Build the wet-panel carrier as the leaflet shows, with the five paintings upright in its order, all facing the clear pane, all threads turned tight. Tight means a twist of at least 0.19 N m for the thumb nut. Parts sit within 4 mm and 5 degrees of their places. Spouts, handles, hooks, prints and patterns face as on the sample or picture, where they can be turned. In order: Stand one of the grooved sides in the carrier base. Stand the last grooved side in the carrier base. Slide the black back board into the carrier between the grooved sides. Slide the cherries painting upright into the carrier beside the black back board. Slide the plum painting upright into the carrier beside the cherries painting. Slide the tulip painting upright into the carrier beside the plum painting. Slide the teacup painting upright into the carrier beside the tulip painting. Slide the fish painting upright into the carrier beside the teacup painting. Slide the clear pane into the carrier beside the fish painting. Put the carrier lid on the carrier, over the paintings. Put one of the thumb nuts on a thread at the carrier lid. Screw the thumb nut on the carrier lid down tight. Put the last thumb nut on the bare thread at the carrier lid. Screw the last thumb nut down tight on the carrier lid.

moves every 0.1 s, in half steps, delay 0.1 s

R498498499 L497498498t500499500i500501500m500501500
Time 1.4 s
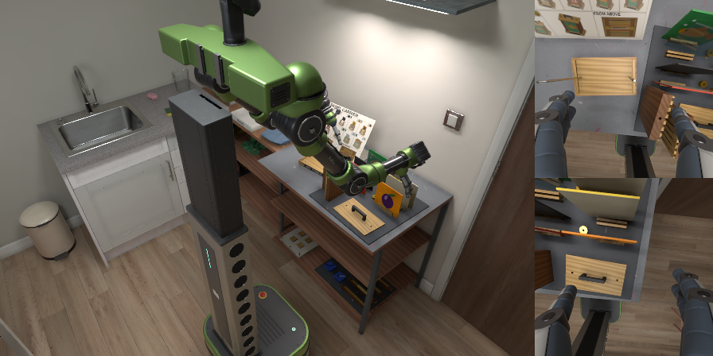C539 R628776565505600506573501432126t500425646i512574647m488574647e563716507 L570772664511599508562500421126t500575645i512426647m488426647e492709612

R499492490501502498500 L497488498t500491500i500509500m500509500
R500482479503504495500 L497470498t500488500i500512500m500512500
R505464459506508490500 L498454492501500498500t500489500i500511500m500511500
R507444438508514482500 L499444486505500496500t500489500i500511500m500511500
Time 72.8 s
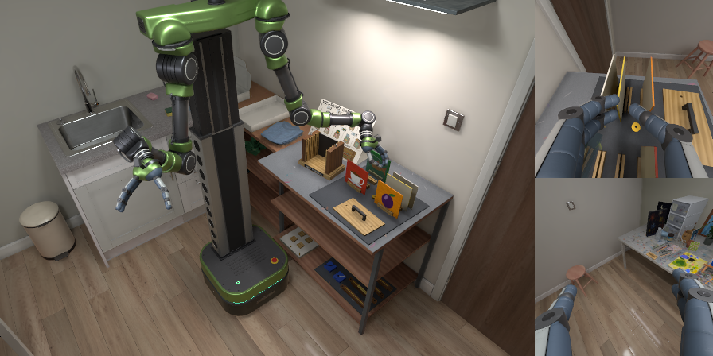C539 R398695457501550413400500499126t500425646i512574647m488574647e400730561 L629783616552564443422509438013t500516645i512485647m488485647e529729652

hold
hold
hold
L510496494
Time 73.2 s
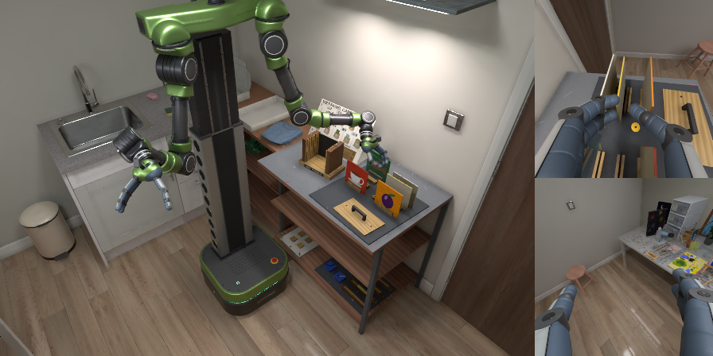C539 R398695457501550413400500499126t500425646i512574647m488574647e400730561 L629783616552564443422509438013t500516645i512485647m488485647e529729652

L520494484500498500500
L540490470
L549492461500496500500
L549502461
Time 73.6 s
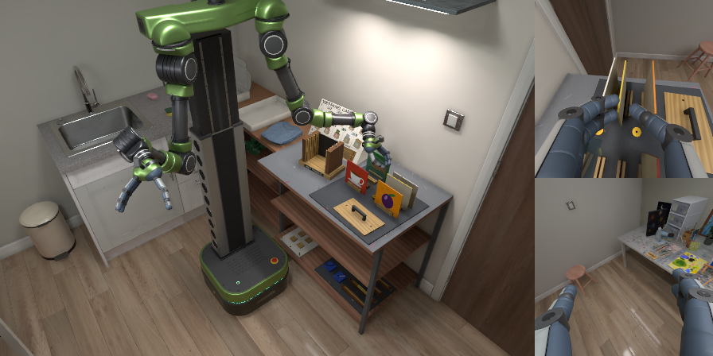C539 R398695457501550413400500499126t500425646i512574647m488574647e400730561 L633782613553564444423509437013t500516645i512485647m488485647e532728652

L537520470
L523532483500498500500
L510534494
L503526499
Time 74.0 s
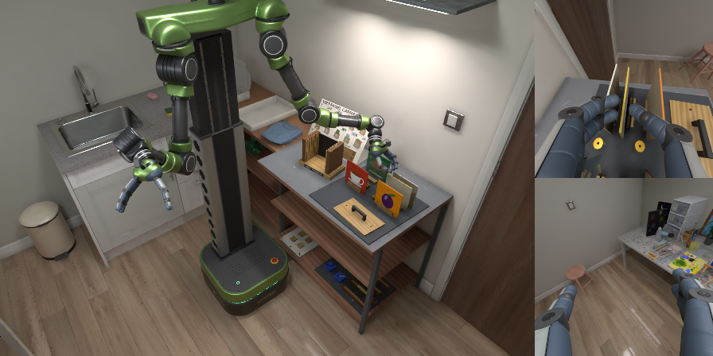C539 R398695457501550413400500499126t500425646i512574647m488574647e400730561 L639786608554564445424509436013t500516645i512485647m488485647e540724650

hold
hold
hold
hold
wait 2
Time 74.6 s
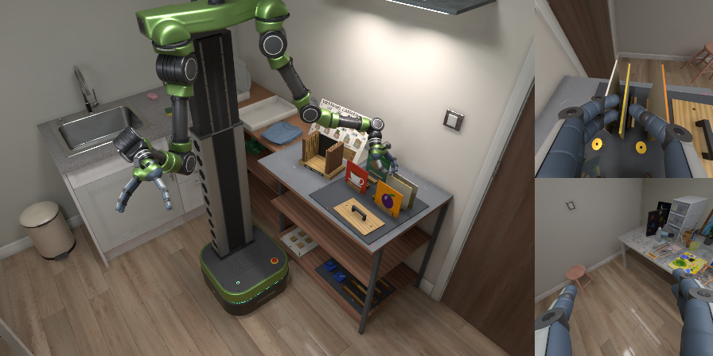C539 R398695457501550413400500499126t500425646i512574647m488574647e400730561 L640788608554564445424509436013t500516645i512485647m488485647e541724650

hold
L497510501
L498522499
L497534498
L498538499
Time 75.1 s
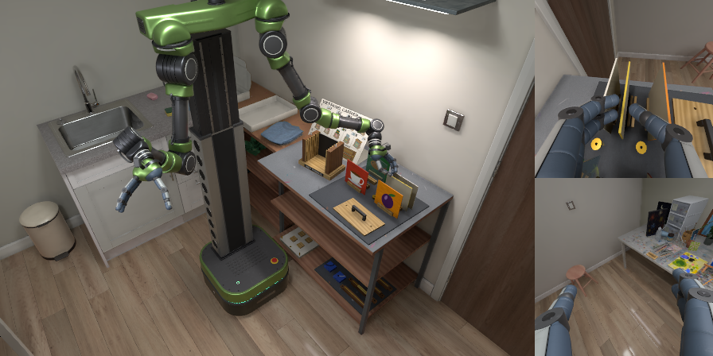C539 R398695457501550413400500499126t500425646i512574647m488574647e400730561 L639791608554564445424509436013t500516645i512485647m488485647e542723650

L498538499
L497534501
L497522501
hold
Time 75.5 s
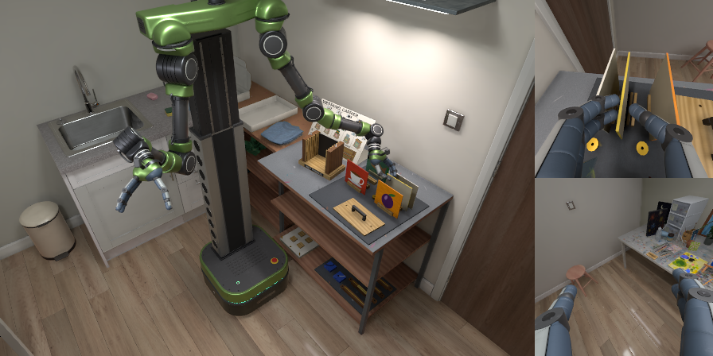C539 R398695457501550413400500499126t500425646i512574647m488574647e400730561 L639797608554564445424509436013t500516645i512485647m488485647e545722650

hold
L497500501
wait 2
Lt500495500i500505500m500505500
hold
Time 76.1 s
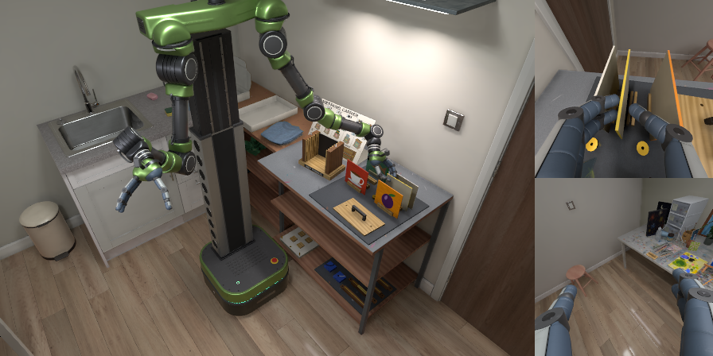C539 R398695457501550413400500499126t500425646i512574647m488574647e400730561 L639798608554564445424509436013t500515645i512485647m488485647e546721650

Lt500495500i500505500m500505500
Lt500495500i500505500m500505500
Lt500495500i500505500m500505500
Lt500499500i500503500m500505500
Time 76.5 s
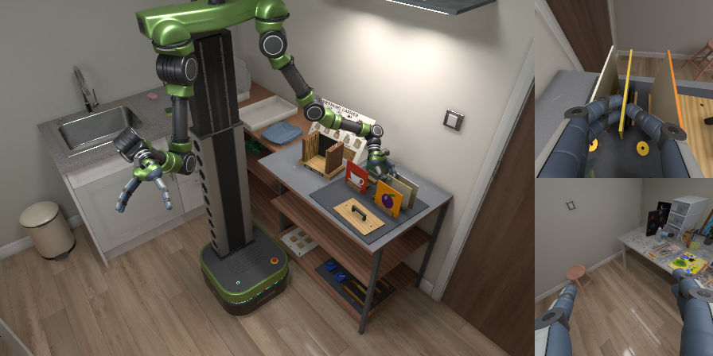C539 R398695457501550413400500499126t500425646i512574647m488574647e400730561 L639798608554564445424509436001t500509646i512491647m488491647e546721650

Lt500494497i500505498m500505498
Lt500481489i500515492m500514492
Lt500471481i500523487m500522487
Lt500470480i500524486m500524486
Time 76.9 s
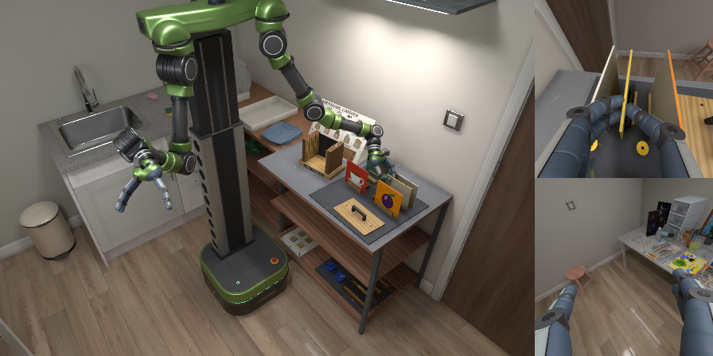C539 R398695457501550413400500499126t500425646i512574647m488574647e400730561 L639798608554564445424509436000t500508644i512493646m488493646e546721650

L499488502
L499470502
L499444502i500524486
L499414502
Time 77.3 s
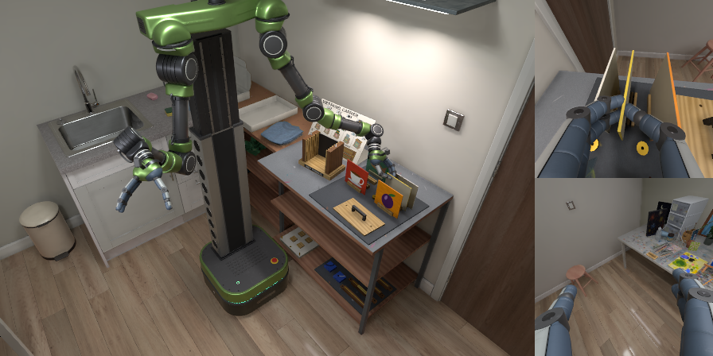C539 R398695457501550413400500499126t500425646i512574647m488574647e400730561 L639794608554564445424509436000t500507644i512493646m488493646e544723650

L497392501
L497380501
L497376501
L497374501
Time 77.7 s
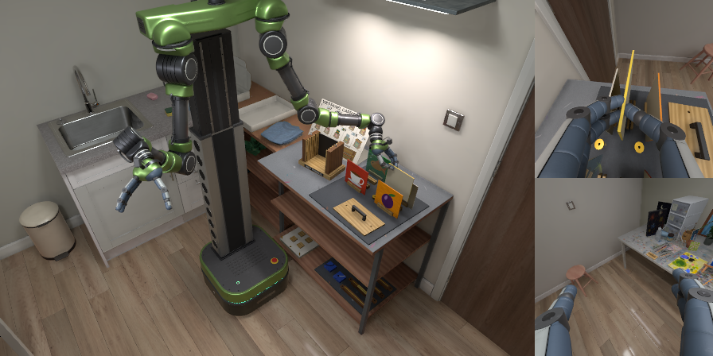C539 R398695457501550413400500499126t500425646i512574647m488574647e400730561 L640776608554564445424509436000t500507644i512493646m488493646e538725650

L497376501499500497500
L499374502
L503372504503502495500
L506370506505502491500
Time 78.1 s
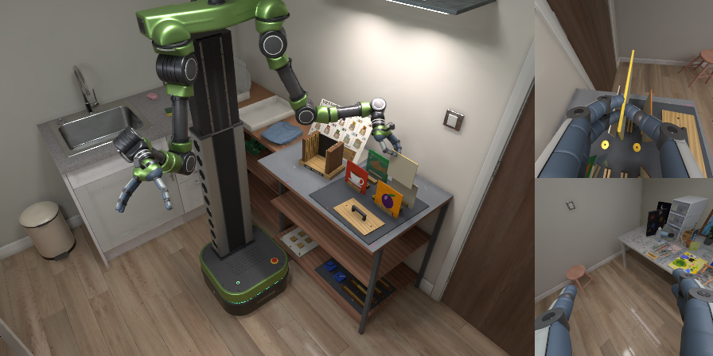C539 R398695457501550413400500499126t500425646i512574647m488574647e400730561 L639759608554564445424510436000t500507644i512493646m488493646e536726650

L509370509508504486500
L514370512512506479500
L518374517518508471500
L525382521522508464500t500472482
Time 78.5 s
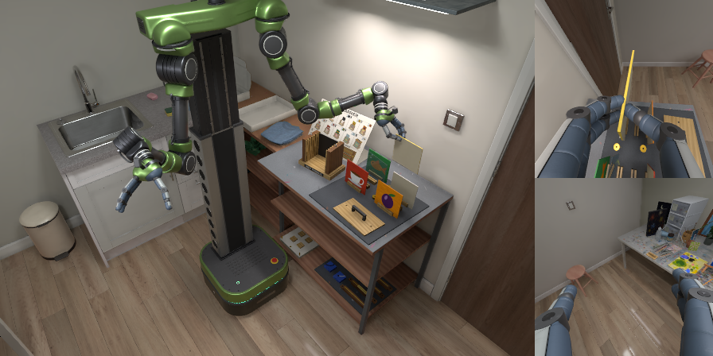C539 R398695457501550413400500499126t500425646i512574647m488574647e400730561 L642736609559561448424522439000t500507644i512493646m488493646e540724650

L527398522526510462500
L529416523527510460500
L530428524528510458500
L530438524528510458500
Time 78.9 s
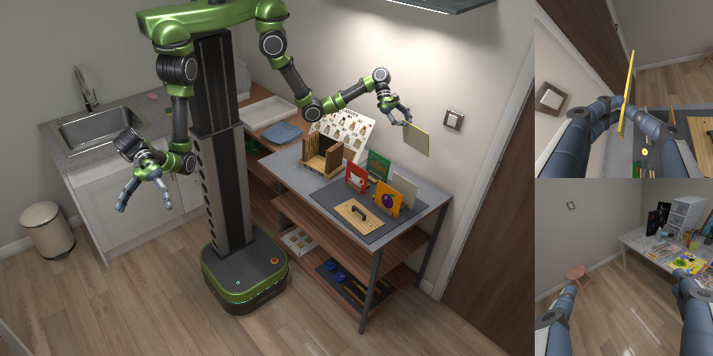C539 R398695457501550413400500499126t500425646i512574647m488574647e400730561 L647721613569554453428546448000t500507644i512493646m488493646e544722649

L529440525528510458500
L528444525530512459500
L527446526530512459500
L525446525531512460500
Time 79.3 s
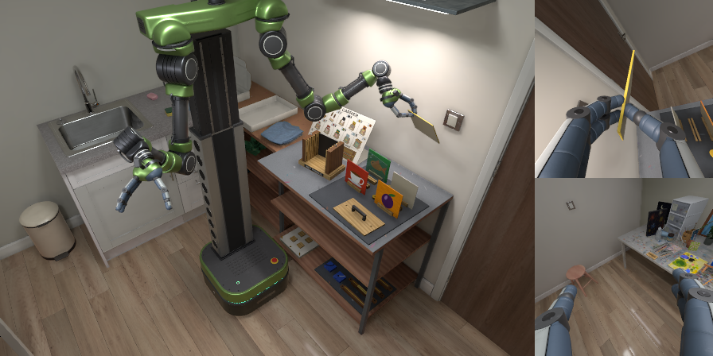C539 R398695457501550413400500499126t500425646i512574647m488574647e400730561 L652712617578545456439569462000t500507644i512493646m488493646e547721649

L524446527531512460500
L522448526532512463500
L519450527534512464500
L518452526536514465500
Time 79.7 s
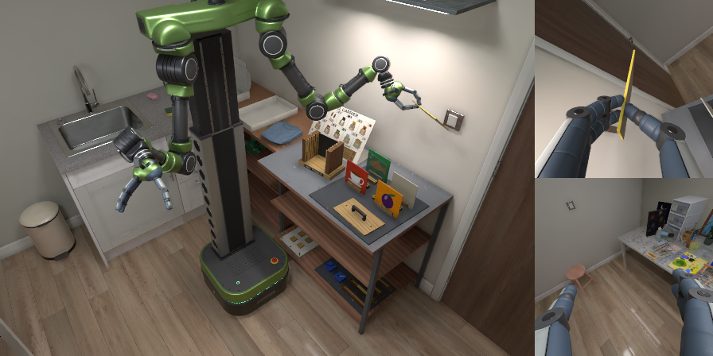C539 R398695457501550413400500499126t500425646i512574647m488574647e400730561 L657703621583535457453586479000t500507644i512493646m488493646e549720649

L516452525537514466500
L515454527536514468500
L512456527538514469500
L508458527539514471500
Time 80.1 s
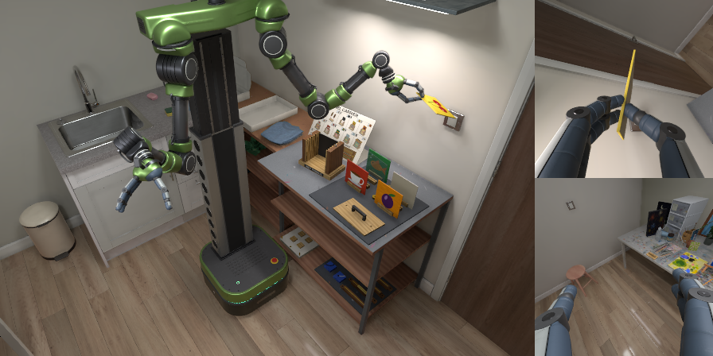C539 R398695457501550413400500499126t500425646i512574647m488574647e400730561 L660696625586528457469595501000t500507644i512493646m488493646e551718649

L506460526542512473500
L502462526543512476500
L500464525545512477500
L497468526544514479500t500473483i500525486m500525486
